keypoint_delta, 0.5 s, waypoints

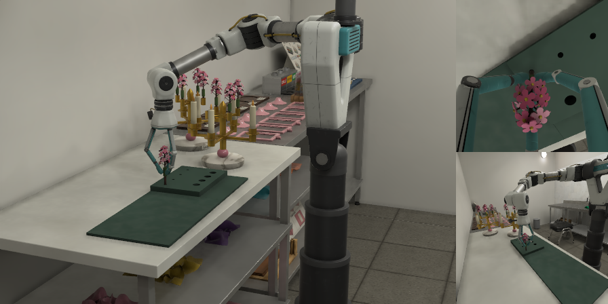R -202 656 2189, 0 100 0, 99 0 13, 10, tips 0 -12 199, 9 5 199, -10 6 199. Base. Camera 728, 0 26 97, 100 0 0

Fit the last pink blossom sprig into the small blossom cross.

R528397565511500495489500504t500503499i496498498m505498498 B500500500
